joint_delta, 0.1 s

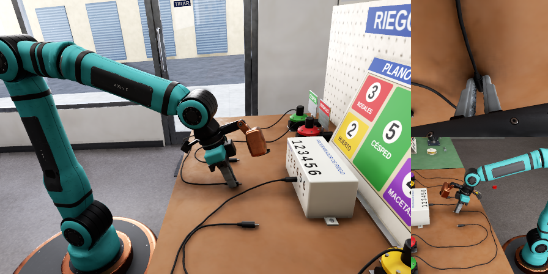R joints 17 -10 120 4 50 -11, 583 -151 16, 34 -5 -94, 15 99 0, 12. Camera 531 -771 425, -1 92 -40, 100 -2 -8

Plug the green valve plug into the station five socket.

R504504477501519497488
